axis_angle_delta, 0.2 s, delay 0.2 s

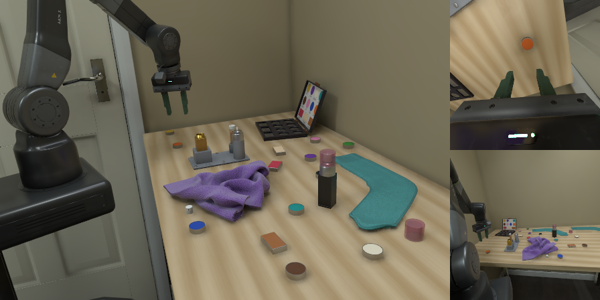R 460 48 117, 14 16 -98, -76 64 -1, 42. Base. Camera -64 -1005 391, 52 79 -34, 82 -57 -8

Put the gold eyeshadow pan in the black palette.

position: 2.0 9.1 -3.8; rotation: 0.24 -0.12 0.96 12.8
base: 0.0 0.0 0.0
